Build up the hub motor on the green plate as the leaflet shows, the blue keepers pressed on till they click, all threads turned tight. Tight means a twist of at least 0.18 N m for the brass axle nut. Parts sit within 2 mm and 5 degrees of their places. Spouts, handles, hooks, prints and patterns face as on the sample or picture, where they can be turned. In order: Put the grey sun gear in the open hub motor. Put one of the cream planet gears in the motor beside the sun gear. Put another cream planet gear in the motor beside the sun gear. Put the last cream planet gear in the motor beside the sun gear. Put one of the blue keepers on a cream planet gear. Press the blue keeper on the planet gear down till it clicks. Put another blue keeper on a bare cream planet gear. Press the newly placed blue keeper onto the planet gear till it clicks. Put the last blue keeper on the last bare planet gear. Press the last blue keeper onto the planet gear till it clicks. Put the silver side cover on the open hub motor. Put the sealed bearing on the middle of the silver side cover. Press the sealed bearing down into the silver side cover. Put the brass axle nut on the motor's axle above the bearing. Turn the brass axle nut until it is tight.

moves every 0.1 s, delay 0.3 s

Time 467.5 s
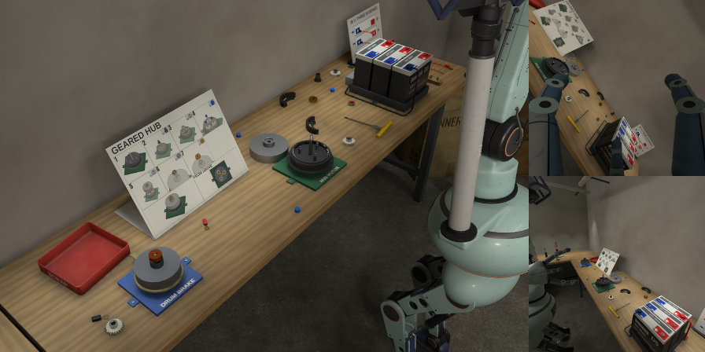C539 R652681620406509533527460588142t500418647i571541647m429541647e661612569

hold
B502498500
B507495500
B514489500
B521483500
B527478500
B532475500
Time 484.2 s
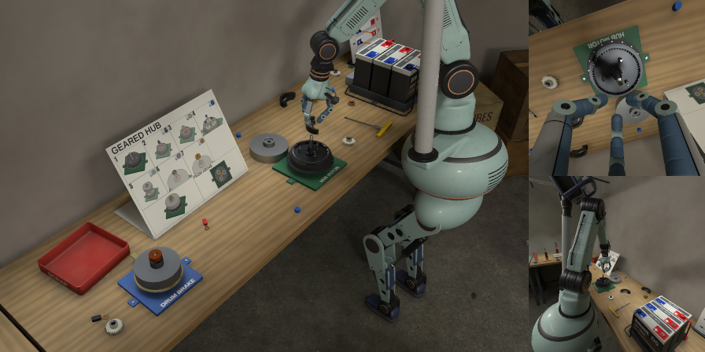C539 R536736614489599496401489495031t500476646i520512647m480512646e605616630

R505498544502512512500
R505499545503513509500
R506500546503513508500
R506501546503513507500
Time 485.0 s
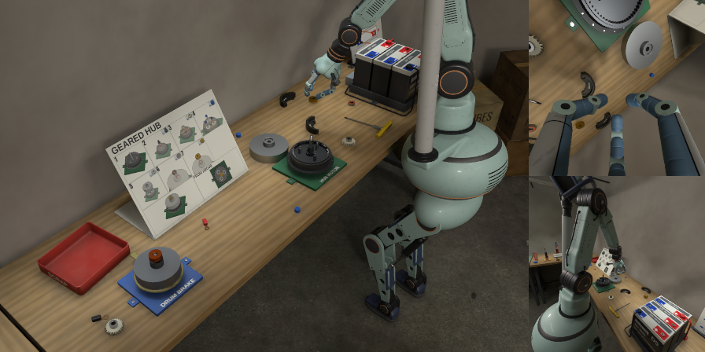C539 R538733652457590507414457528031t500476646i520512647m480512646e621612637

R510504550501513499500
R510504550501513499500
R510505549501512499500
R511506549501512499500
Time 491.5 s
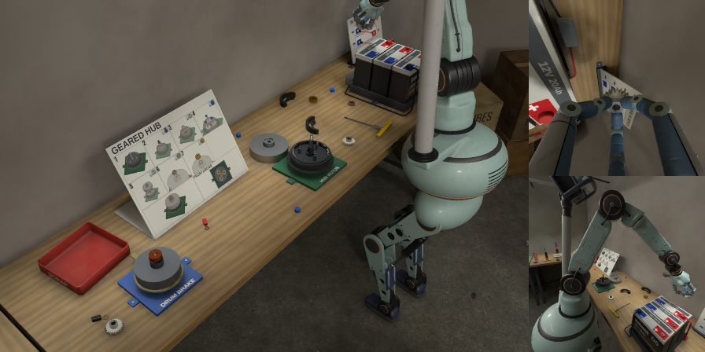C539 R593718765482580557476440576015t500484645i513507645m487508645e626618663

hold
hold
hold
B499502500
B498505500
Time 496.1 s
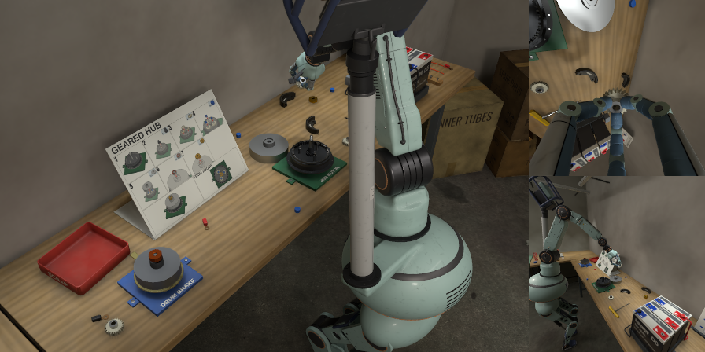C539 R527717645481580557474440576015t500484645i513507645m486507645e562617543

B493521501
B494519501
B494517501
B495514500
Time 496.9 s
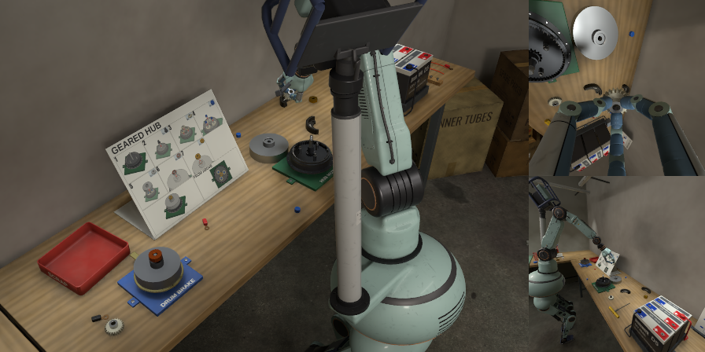C539 R517717627481580557473440575015t500484645i513507645m486507645e553617526

B499503500
hold
hold
hold
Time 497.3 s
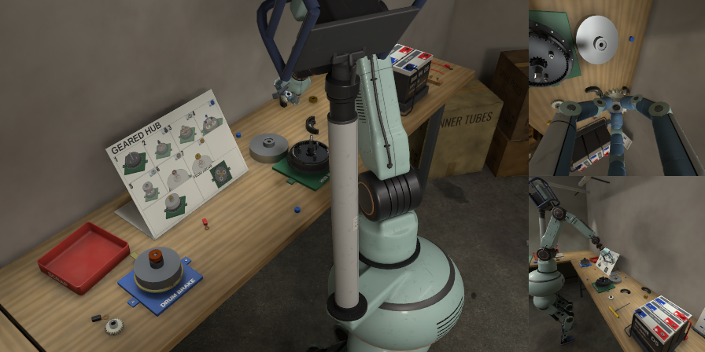C539 R515717623481580557473440575015t500484645i513507645m487508645e551617522

hold
R506499498500501500500
R513499496500502499500
R522501494499503498500
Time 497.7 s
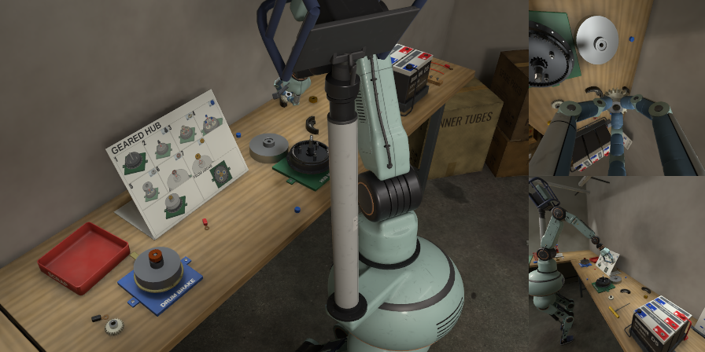C539 R515717623481580557473440576015t500484645i513507645m487508645e551617522

R529504493497504498500
R531508493491505496500
R528510494485505495500
R523512497483504495500
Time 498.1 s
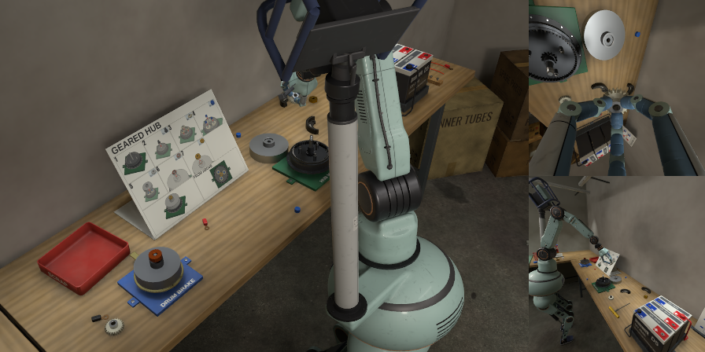C539 R522718622484581556475441577015t500484645i513507645m487508645e552616520

R519513498483503496500
R517514498482503496500
R515515498482503497500
R512517499482502498500
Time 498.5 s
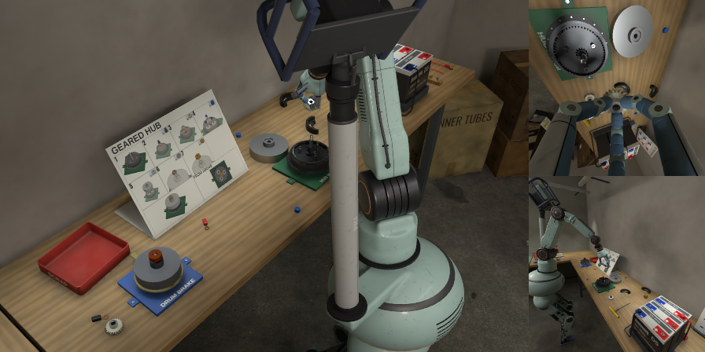C539 R534723619493592539476461589015t500484645i513507645m487508645e554617524

R510519499484501499500
R507520499487501499500
R505519499490501499500
R503515500495501500500
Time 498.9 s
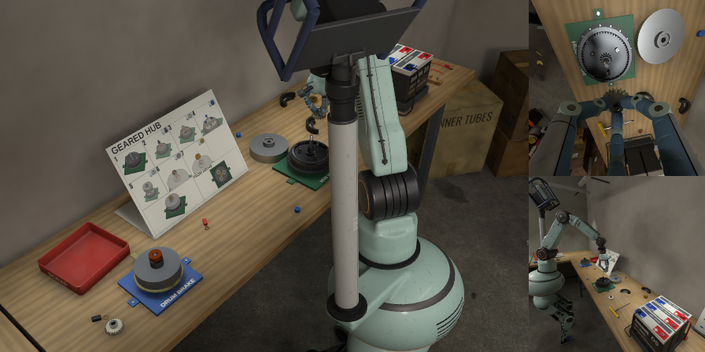C539 R540730618499599513478487597015t500484645i513507645m487508645e554624535

R502511500498501500500
hold
hold
R499500500
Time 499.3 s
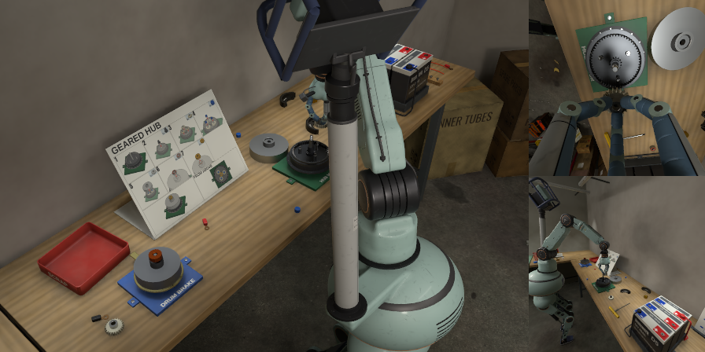C539 R542737618500600501479499598015t500484645i513507645m487508645e554630544

Rt500513493i486493493m514489491
hold
hold
R499505499
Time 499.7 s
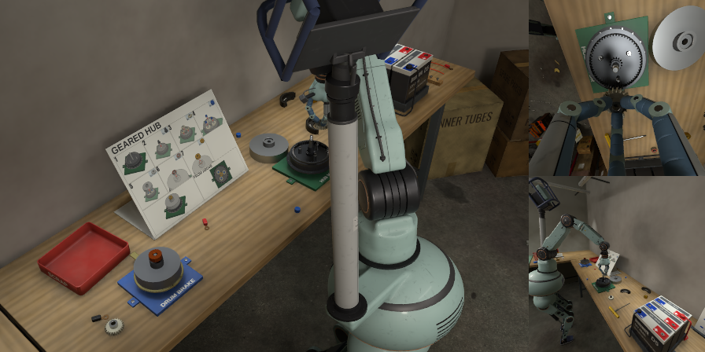C539 R542738617500600500480500598015t500484645i513507645m487508645e554631545

R498512499500502500500
R494520498500505500500
R492526497501506501500
R494527497501505501500
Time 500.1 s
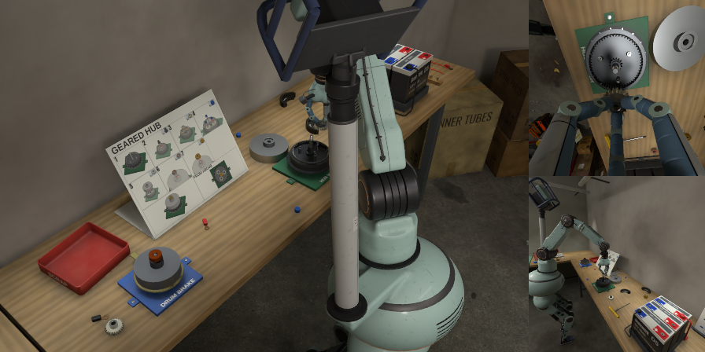C539 R542740617500600500480500598015t500484645i513508646m486507645e553631545

R497524498
R499520499
R500516500
R500514500
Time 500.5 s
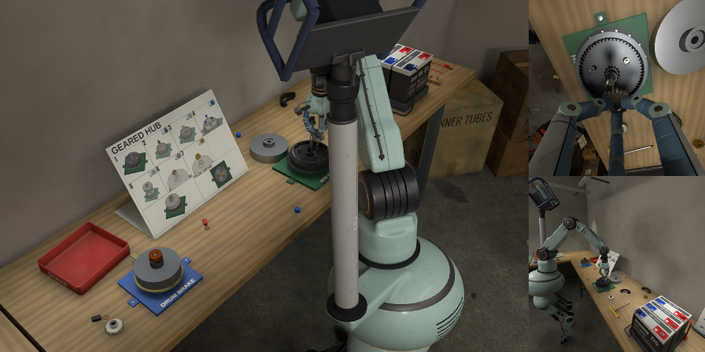C539 R540749616499600501487499599015t500484645i513508646m486507645e552635548

R500513500
R500512500t500512494i487492492m515491491
R500509500
R500504500
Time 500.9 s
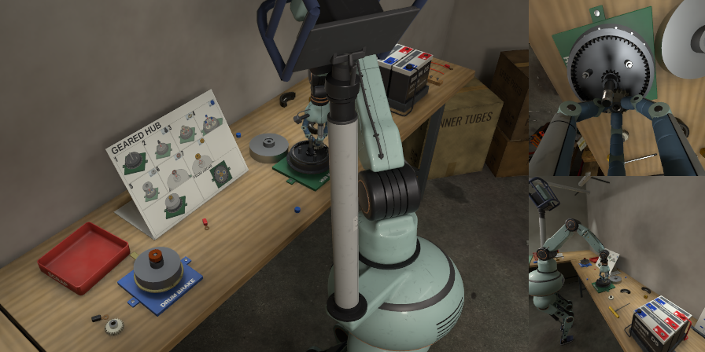C539 R539758616499600501488499599015t500484645i513508646m486507645e551638552

hold
hold
Rt500509496i490494495m511492494
R500500500500499500500t500503498i496498498m504497498
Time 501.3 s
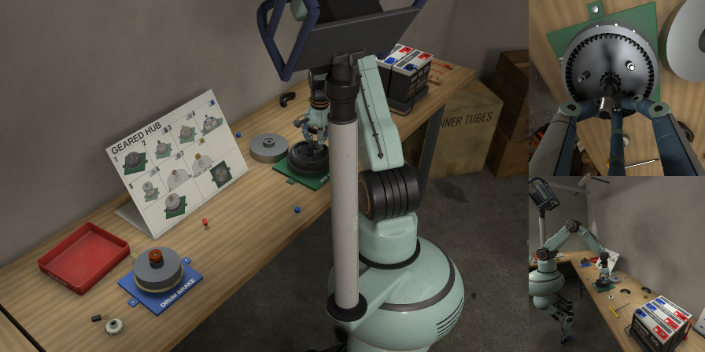C539 R539761616499600501488499599015t500484645i513507646m487508645e551640553

Rt500499500i501501500m499501500
Rt500497500i503502500m497502500
Rt500497500i503502500m497502500
hold
R500499500i503502500m498501500
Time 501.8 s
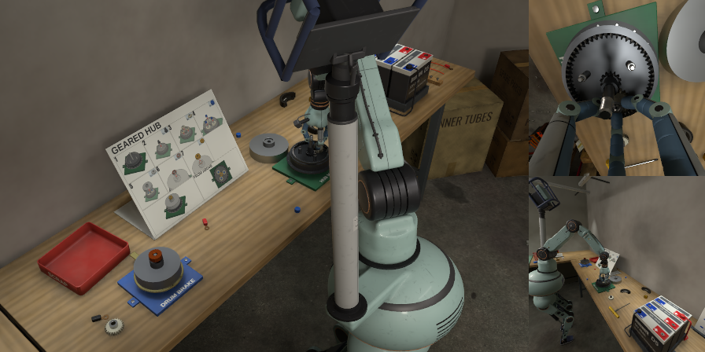C539 R539761616499600501487499599017t500483645i514508646m486508646e551640553

R500494500m498501500
R500488500t500499500i502501500
R500480500t500498501i502501501m498501501
R501475501t500497501m498501501
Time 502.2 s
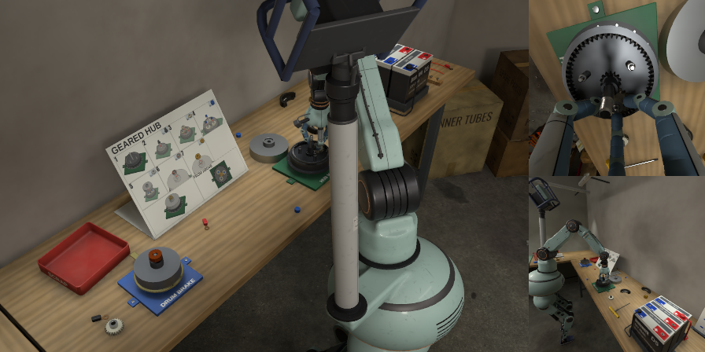C539 R539761616499600501487499599024t500480645i517510646m483510646e551640553

R503476503
R507481506499502500500i501501500
R515488513499504500500
R523494521500505499500
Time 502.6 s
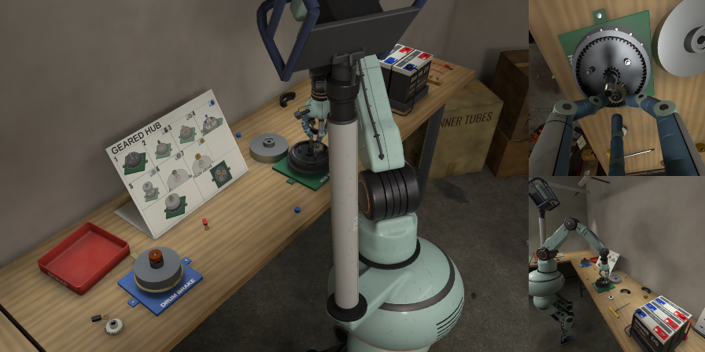C539 R540752617499600501487499599028t500478646i519511647m481511647e551636550

R530501527500506499500
R535507530500507500500
R536512531500508500500
R535516530500507500500
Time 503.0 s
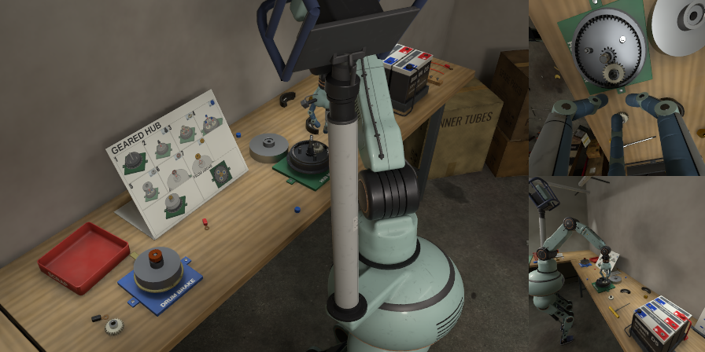C539 R546747622500600500492499600030t500477646i520512647m480511647e555636551

R532519528500506500500
R527521524501505500500
R521521517501504499500
R514519512
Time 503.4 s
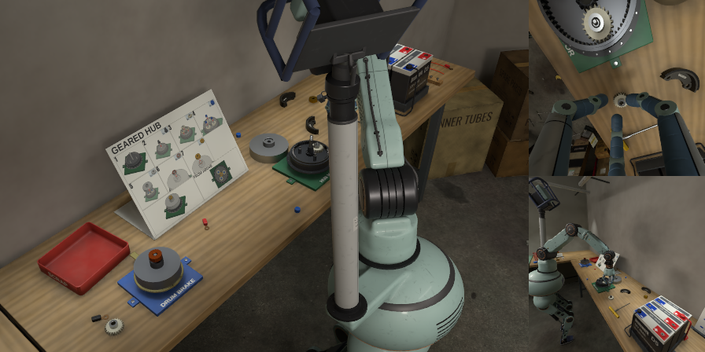C539 R562753637499600499504501600030t500477646i520512647m480511647e562647561

R507514507500501500500
R502510502
R500505500
R500501500
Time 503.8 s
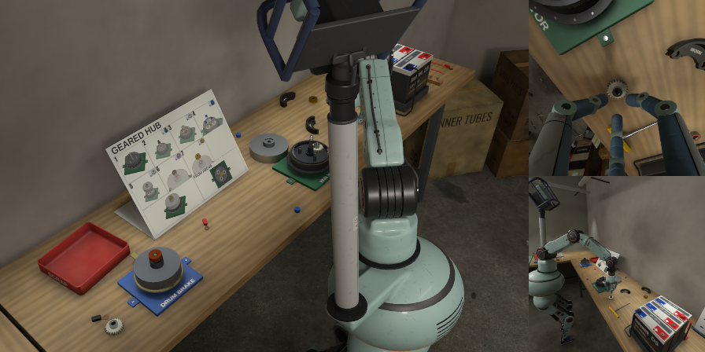C539 R570760644500600500508500600030t500477646i520512647m480511647e567658568

hold
hold
hold
R500505500
R500511500
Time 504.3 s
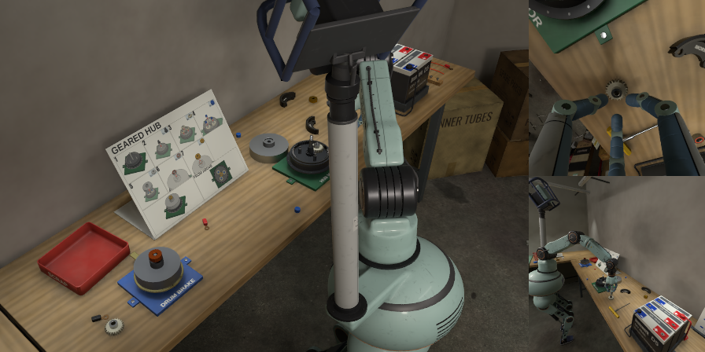C539 R570763645500600500509500600030t500477646i520512647m480511647e567660569

R500517499501501499500
R501520499
R501518499
R500514500t500504500i496497500m504497500
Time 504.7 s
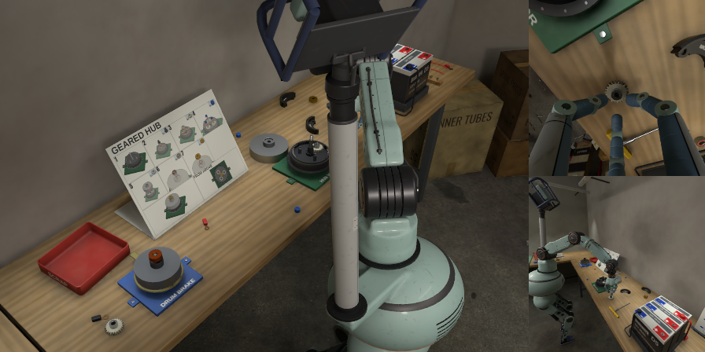C539 R571765645500600500509500600030t500477646i520512647m480511647e567661570

R500510500
R500506501t500504500i496497500m505497500
R500503500t500504500i496498500m504498500
Rt500501500i498499499m502499499
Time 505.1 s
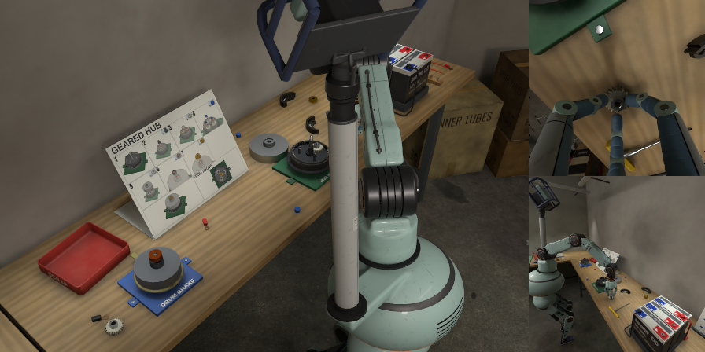C539 R571774645501600500510500600026t500479646i519511647m482510647e567665571

Rt500505498i492496496m508496496
Rt500510495i486492492m514492492
Rt500513493i483490490m517490490
Ri484491491
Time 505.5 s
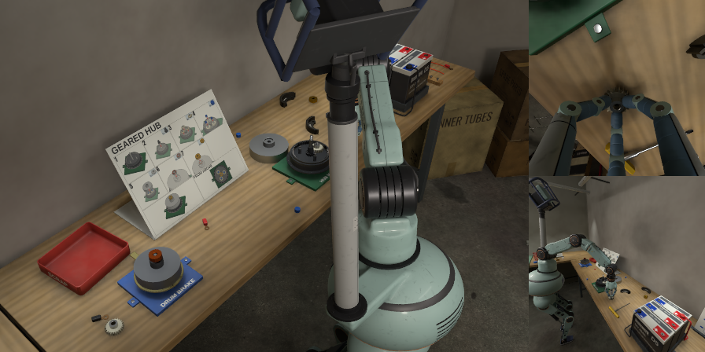C539 R571775645501600501510499600019t500482646i515509646m485508647e567666572

R500499501t500512494
R500494501
R499487499
R497477495500499500500
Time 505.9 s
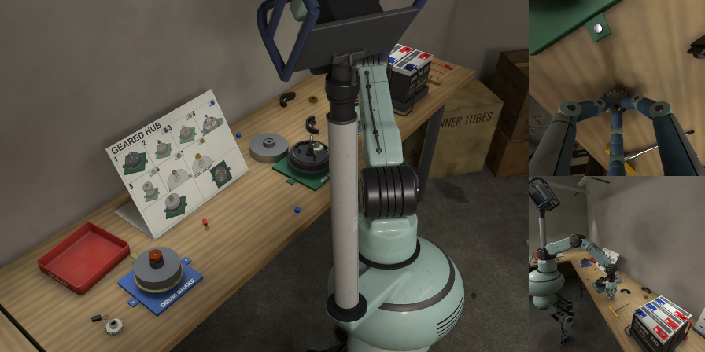C539 R571775645501600500510499600015t500484645i514507645m487507645e567666572

R493469491
R486465483500497500500
R479462476500496500500
R476464471499495500500
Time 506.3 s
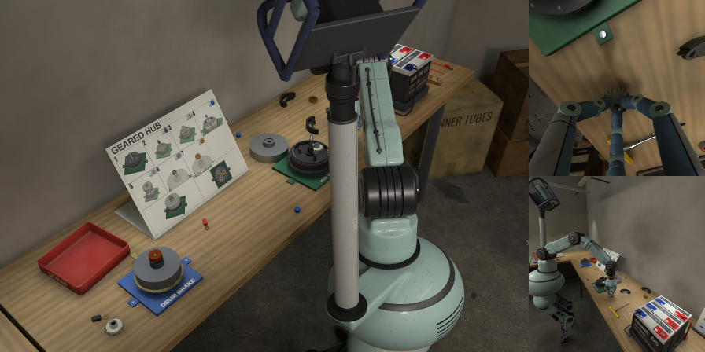C539 R570767644500600501509499600015t500484645i514507645m487507645e567662570

R474468468499494500500
R473471467499494500500
R471473466499494500500
R471476465499493500500
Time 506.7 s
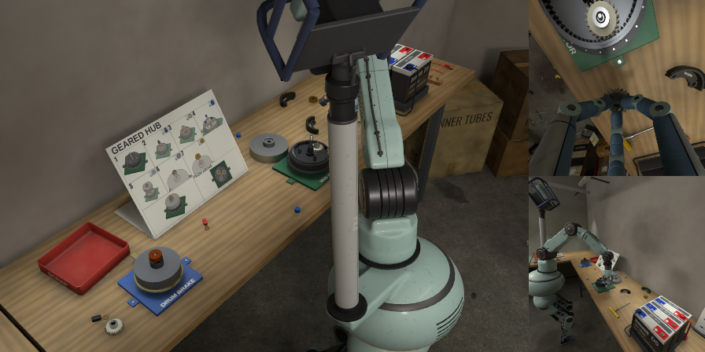C539 R561752632501600501502499600015t500484645i514507645m487507645e562646560

R471479464499492501500
R471482465499492501500
R473487468499493500500
R478494474499494500500
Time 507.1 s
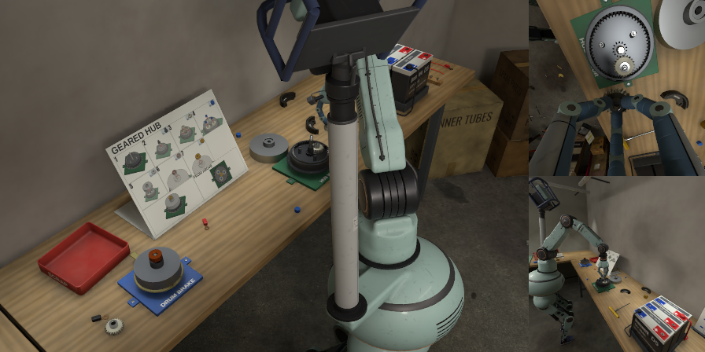C539 R549741616501600501492499600015t500484645i514507645m487507645e557632546

R483501480499495500500
R490505488499497500500
R495507495500498500500
R499505499500499501500
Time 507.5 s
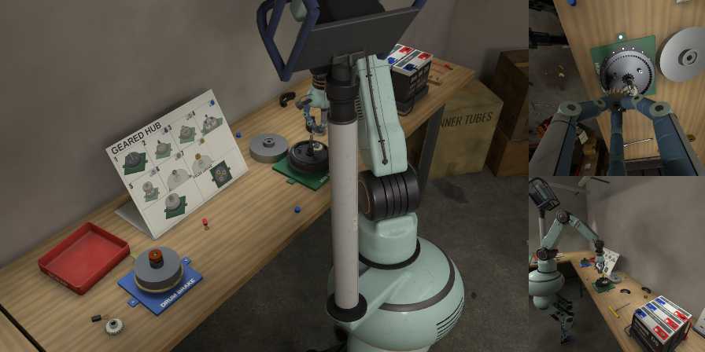C539 R539736603500600501482499598015t500484645i514507645m487507645e553624535

hold
R500500500
hold
hold
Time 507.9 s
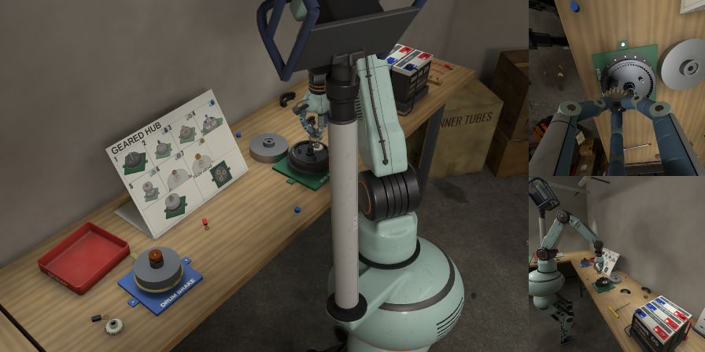C539 R537738601500600501479499598015t500484645i514507645m487507645e552623534

hold
R500506500
R501513500
R501521500
R501527500500499499500
R500528500
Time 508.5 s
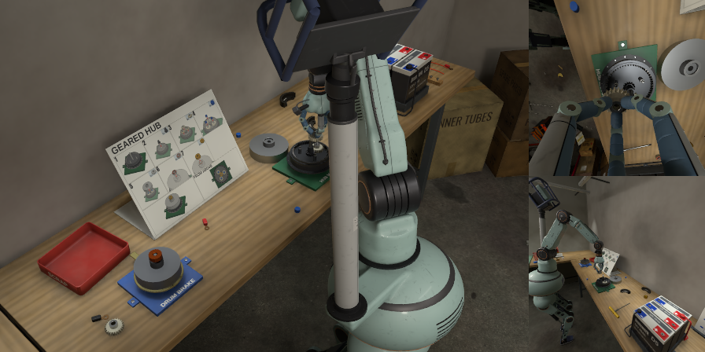C539 R537739601500600501480499598015t500484645i514507645m487507645e552624534

R500524500
R500518500
R500515499
R500514499
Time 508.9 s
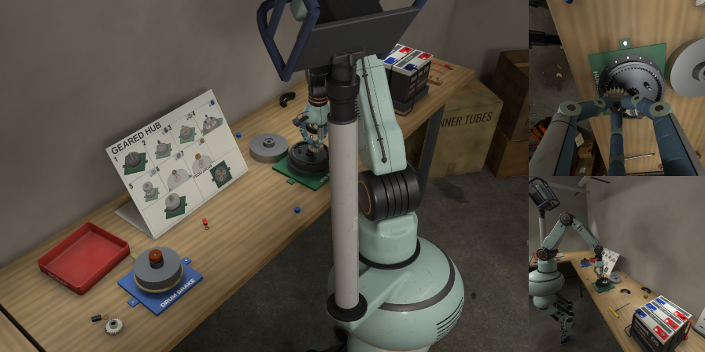C539 R537750601501600500479500598015t500484645i514507645m487507645e550628540

R500513500
R500511500
R500509500
R500505500
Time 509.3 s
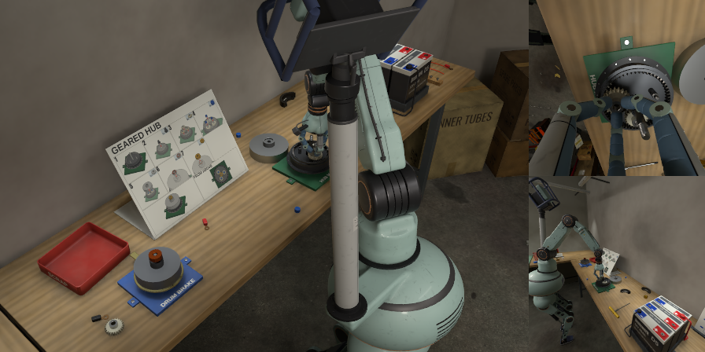C539 R537757601501600500479500598015t500484645i514507645m487507645e549631544

hold
hold
Rt500506498i492496496m508495496
R500500500500499500500t500499500i499500500m501500500
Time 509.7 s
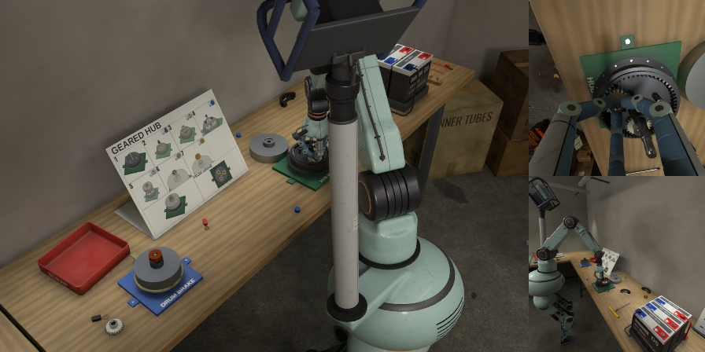C539 R537761601501600500479500598015t500484645i514507645m487507645e549633546

Rt500498500i502501500m498501500
Rt500496500i503502500m497502500
hold
Rt500498500
R500499499t500498500
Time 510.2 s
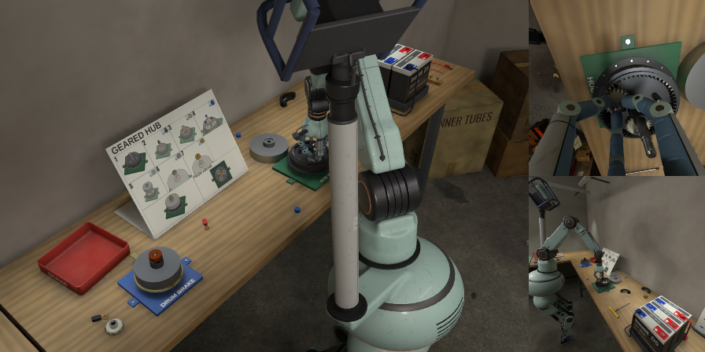C539 R537761601501600501478500598018t500482646i515508646m486508646e549633546

R500494499
R500487500t500497501i501500500m499500500
R500477501i502501500m497502500
R499470500i502502501
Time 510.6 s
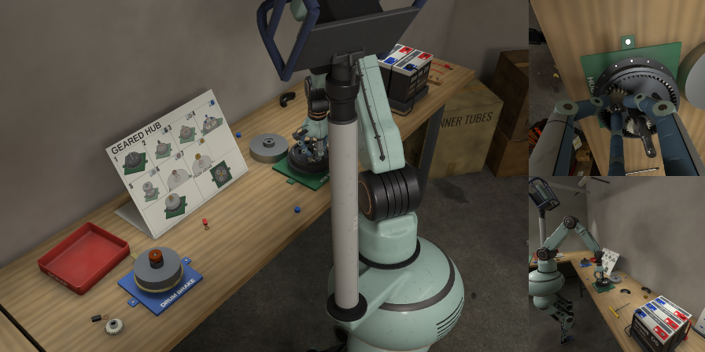C539 R537761601501600500478500598022t500480645i517509646m484509646e549633546

R493467497503498501500i502502501m497502501
R486468493506497501500t500499501
R476472487509497502500
R467476482511497503500i501500500
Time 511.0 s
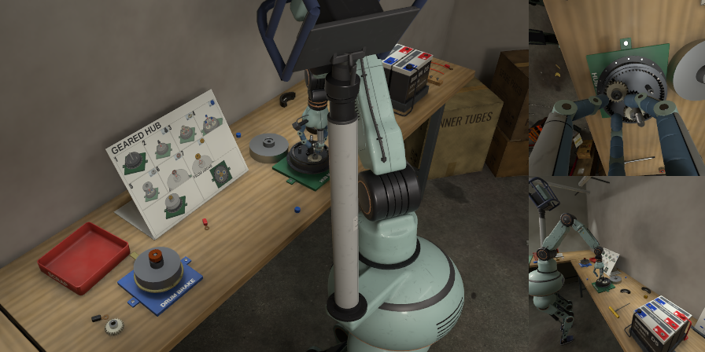C539 R537750601500600501478499597027t500478646i519511646m481510646e550629541

R463481479511496504500
R461485478511496506500
R460488476510496507500
R460491474508496508500
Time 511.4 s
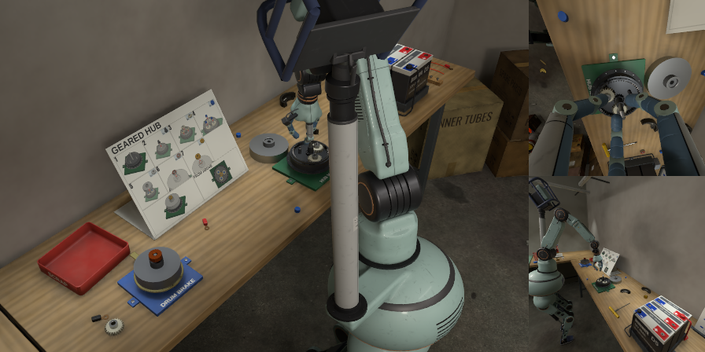C539 R527739595497599514474486595029t500477647i519511646m480511647e550620526

R459493473506496508500
R459494473505495508500
R459496472503495508500
R459497470501495507500
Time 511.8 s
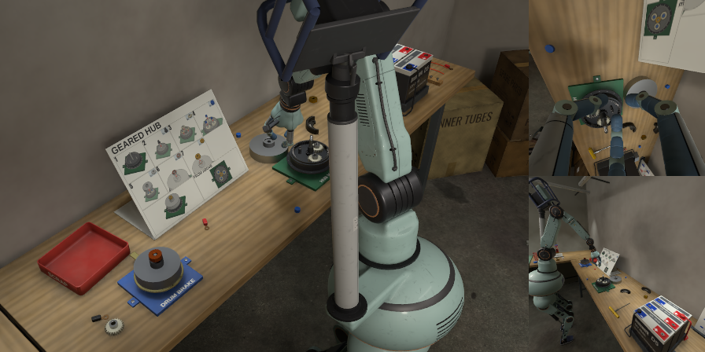C539 R508733583484594529470468590030t500477647i520511646m480511647e550614514

R459498469500495507500
R460499468499495506500
R461499467498495505500
R461500467497494504500
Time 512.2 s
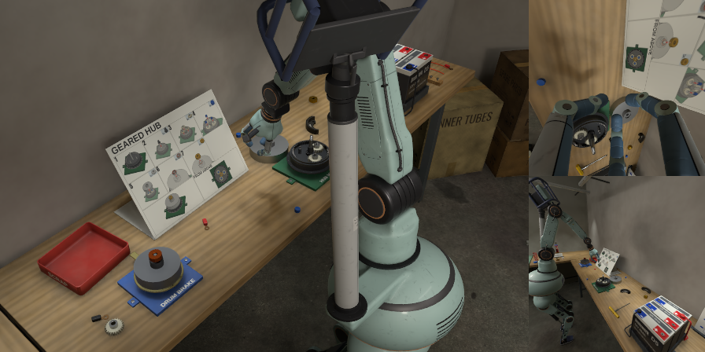C539 R490731570472591531468461586030t500477647i520511646m480511647e549613508

R461501465496494504500
R462502465496495503500
R463503464496495503500
R464503463495495503500
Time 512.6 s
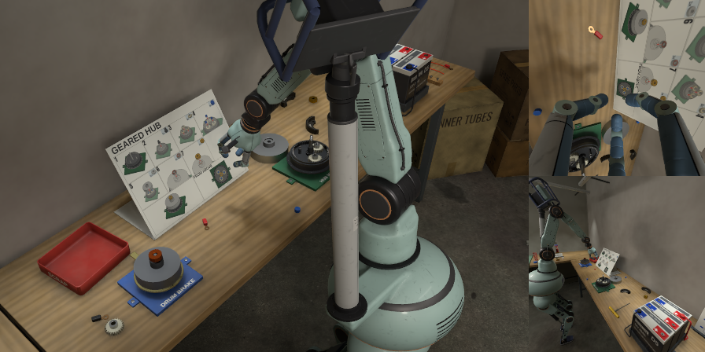C539 R475731557465590527464461585030t500477647i520511646m480511647e546613505

R465504462495495502500
R466504462496495502500
R467505461495496502500
R467504460495496501500
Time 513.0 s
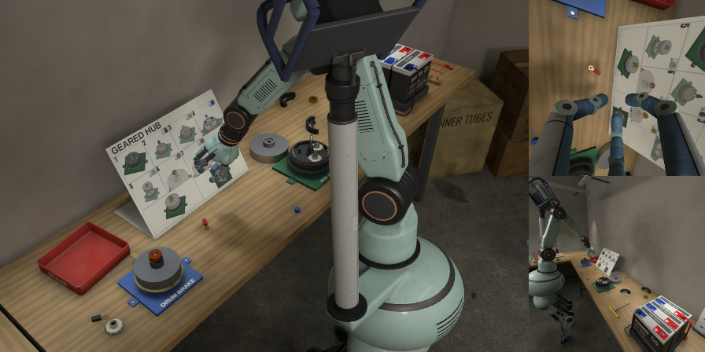C539 R458732538459590517459465584030t500477647i520511646m480511647e540615504

R468505459495496501500
R470506458495496501500
R471507458495496500500
R471507458495496498500
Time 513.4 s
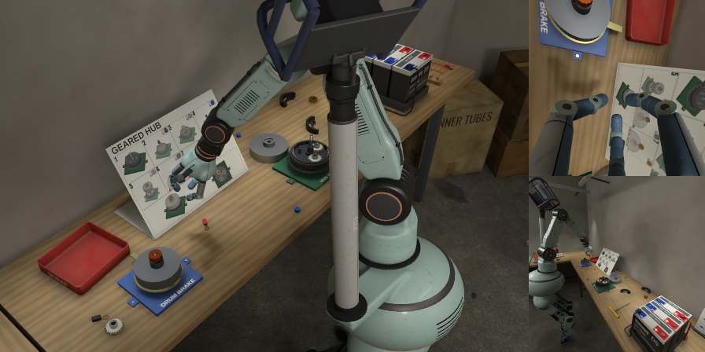C539 R444734521457590509454470584030t500477647i520511646m480511647e532617502

R472508457495496497500
R474509458496497496500
R475509457496497494500
R475510456496497493500
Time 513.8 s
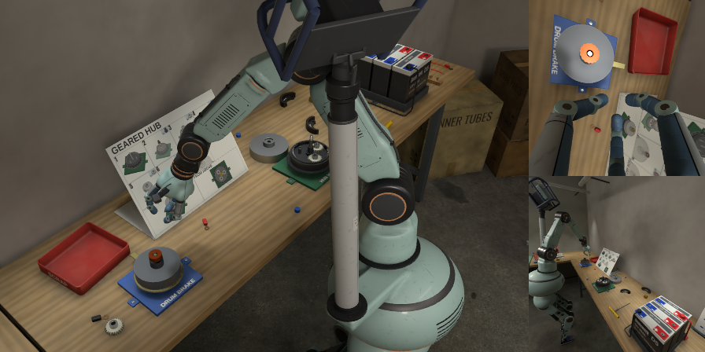C539 R431737502459591500449476583030t500477647i520511646m480511647e523622499

R477511457497497493500
R478512457498497492500
R479513457499498491500
R480515457500498490500
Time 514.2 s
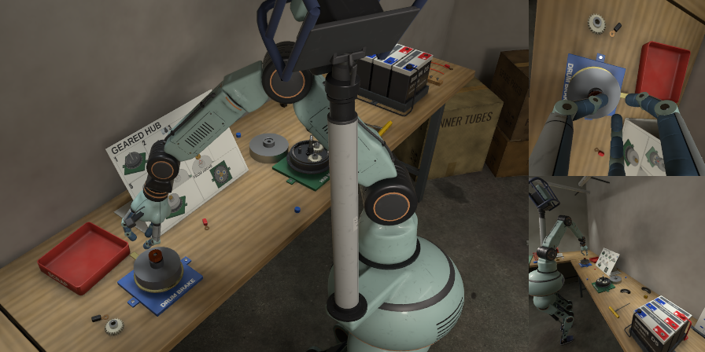C539 R422740484467594495444485582030t500477647i520511646m480511647e511629493

R482517457501498490500
R483519459502497490500
R485522462503497490500
R488524467504497491500
